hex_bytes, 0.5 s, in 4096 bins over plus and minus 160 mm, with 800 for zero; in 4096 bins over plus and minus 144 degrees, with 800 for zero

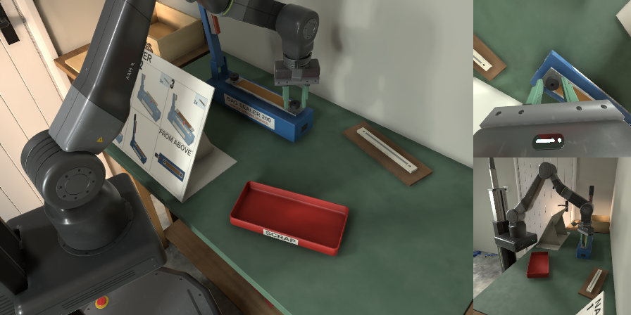R 112 634 829, 0 100 0, -100 0 2, 37. Base. Camera 736, -5 71 70, 100 7 0

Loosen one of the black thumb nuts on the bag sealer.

8037F77F97FE80282DD03800800800
